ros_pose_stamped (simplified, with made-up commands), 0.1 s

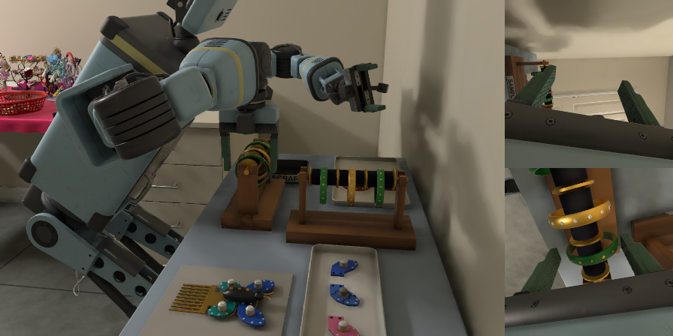R 361 -248 111, 0 1 -100, 100 -1 0, 83. L 616 13 225, 36 -91 18, -24 9 97, 86. Base. Camera 530 -1178 431, -16 93 -33, 99 17 -2
right_pose: {position: {x: 0.3614, y: -0.2484, z: 0.1108}, orientation: {x: -0.712, y: -0.702, z: -0.001, w: 0.003}}
right_gripper: {position: 0.0829}
left_pose: {position: {x: 0.6163, y: 0.0125, z: 0.2248}, orientation: {x: 0.638, y: 0.059, z: 0.216, w: 0.737}}
left_gripper: {position: 0.0864}
base: {forward: 0.0000, left: 0.0000, turn_left: 0.000}

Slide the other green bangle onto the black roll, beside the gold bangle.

right_pose: {position: {x: 0.3617, y: -0.2489, z: 0.1061}, orientation: {x: -0.712, y: -0.702, z: -0.002, w: 0.004}}
left_pose: {position: {x: 0.6162, y: 0.0125, z: 0.2248}, orientation: {x: 0.638, y: 0.059, z: 0.216, w: 0.737}}
